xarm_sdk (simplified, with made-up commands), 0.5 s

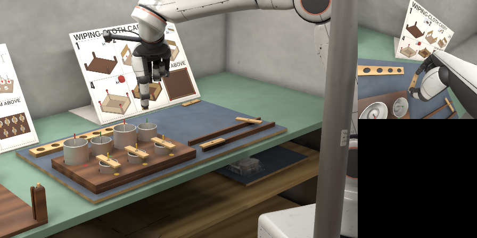R 574 348 927, 1 -1 -100, 97 -23 1, 34, tips 21 28 176, 22 104 178, 9 62 92, -14 59 82, -31 58 74. Base. Camera -908 773 1413, 89 -32 -34, -34 -94 -1
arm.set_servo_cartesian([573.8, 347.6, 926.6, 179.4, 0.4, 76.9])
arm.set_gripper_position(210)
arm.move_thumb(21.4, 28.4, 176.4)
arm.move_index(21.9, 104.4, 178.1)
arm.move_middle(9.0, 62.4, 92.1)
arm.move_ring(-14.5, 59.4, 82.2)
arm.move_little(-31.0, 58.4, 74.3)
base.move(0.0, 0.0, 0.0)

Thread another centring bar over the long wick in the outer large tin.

arm.set_servo_cartesian([502.7, 447.3, 949.4, 179.8, 0.2, 92.6])
arm.set_gripper_position(115)
arm.move_thumb(22.2, 34.5, 175.7)
arm.move_index(21.9, 98.9, 177.2)
arm.move_middle(9.0, 61.8, 92.6)
arm.move_ring(-14.7, 59.7, 82.2)
arm.move_little(-30.4, 58.5, 74.6)
